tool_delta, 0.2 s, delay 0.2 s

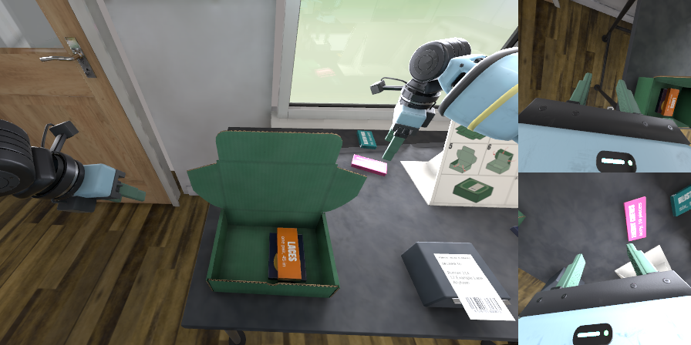R 344 345 431, 0 100 -1, 46 0 89, 76. L -273 344 265, 17 89 42, 99 -16 -7, 45. Base. Head 0 46. Camera 508, 0 72 70, 100 0 0

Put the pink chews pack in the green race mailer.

R500500500 L500500500 B517500504 E501500
